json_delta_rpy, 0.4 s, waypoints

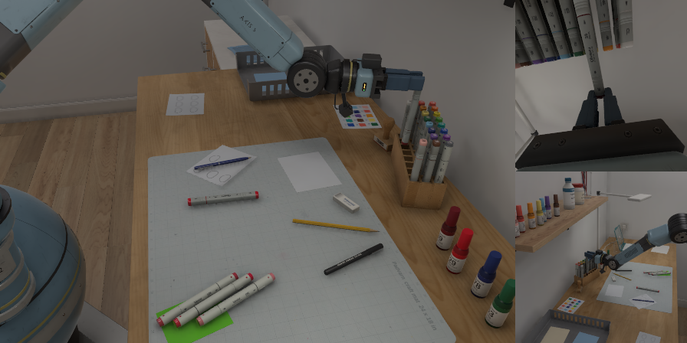R 740 685 226, 90 43 -2, -43 90 -1, 15. Camera 918 -178 589, -45 68 -58, 84 55 0

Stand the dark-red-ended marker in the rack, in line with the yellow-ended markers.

{"arm": {"position": {"x": 2.4, "y": 1.7, "z": -3.2}, "rotation": {"roll": 0.4, "pitch": -0.5, "yaw": -0.3}, "grip": 0.00}}
